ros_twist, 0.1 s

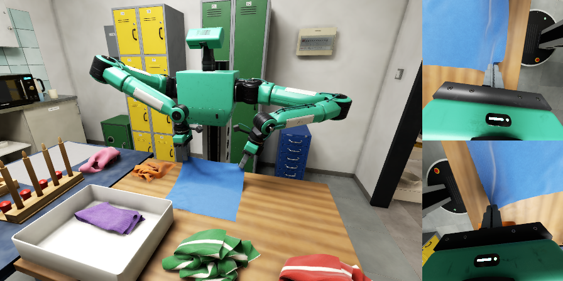R 425 -1 94, 0 9 -100, 100 0 0, 2. L 427 260 95, 0 -37 -93, -100 8 -4, 2. Base. Camera 1189 341 516, -89 -26 -38, -28 96 0

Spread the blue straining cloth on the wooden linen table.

right_twist: {linear: {x: 0.023, y: -0.006, z: 0.000}, angular: {x: -0.03, y: 0.12, z: 0.00}}
right_gripper: {position: 0.000}
left_twist: {linear: {x: 0.040, y: 0.015, z: -0.001}, angular: {x: -0.09, y: 0.18, z: 0.09}}
left_gripper: {position: 0.000}
cmd_vel: {linear: {x: 0.000, y: 0.000}, angular: {z: 0.00}}
